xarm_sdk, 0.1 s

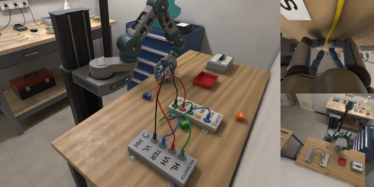R 344 212 29, 2 -76 -64, 71 -44 54, 32, tips 0 -25 157, 25 0 157, 0 25 157, -26 0 157. Base. Camera 817 -604 583, -49 64 -58, 78 62 2
arm.set_servo_cartesian([344.4, 211.8, 28.5, 139.9, 32.5, 33.7])
arm.set_gripper_position(168)
arm.move_thumb(0.0, -25.3, 157.2)
arm.move_index(25.1, 0.0, 157.5)
arm.move_middle(0.0, 25.4, 157.5)
arm.move_ring(-25.8, 0.0, 157.3)
base.move(0.0, 0.0, 0.0)

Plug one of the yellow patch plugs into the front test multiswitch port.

arm.set_servo_cartesian([344.3, 211.5, 28.0, 140.0, 32.5, 33.7])
arm.set_gripper_position(160)
arm.move_thumb(0.0, -23.6, 157.3)
arm.move_index(23.2, 0.0, 157.5)
arm.move_middle(0.0, 23.0, 157.6)
arm.move_ring(-23.6, 0.0, 157.2)
